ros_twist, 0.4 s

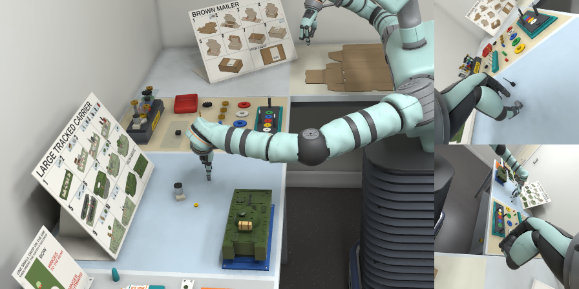R 390 -351 203, 0 0 -100, 53 85 0, 0, tips 18 37 68, 15 40 104, 5 36 62. L 675 222 40, 0 0 -100, -33 94 0, 14, tips 13 -20 104, 13 -58 105, 5 -37 62. Base. Camera 374 1511 919, 17 -84 -52, -98 -15 -9

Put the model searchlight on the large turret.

right_twist: {linear: {x: 0.000, y: 0.000, z: 0.000}, angular: {x: 0.00, y: 0.00, z: 0.00}}
right_gripper: {position: 0.000}
right_thumb: {thumb_x: 0.000, thumb_y: 0.000, thumb_z: 0.000}
right_index: {index_x: 0.000, index_y: 0.000, index_z: 0.000}
right_middle: {middle_x: 0.000, middle_y: 0.000, middle_z: 0.000}
left_twist: {linear: {x: -0.002, y: 0.002, z: -0.040}, angular: {x: 0.00, y: 0.00, z: 0.01}}
left_gripper: {position: 0.015}
left_thumb: {thumb_x: 0.000, thumb_y: 0.000, thumb_z: 0.000}
left_index: {index_x: 0.000, index_y: 0.000, index_z: 0.000}
left_middle: {middle_x: 0.000, middle_y: 0.000, middle_z: 0.000}
cmd_vel: {linear: {x: 0.000, y: 0.000}, angular: {z: 0.000}}
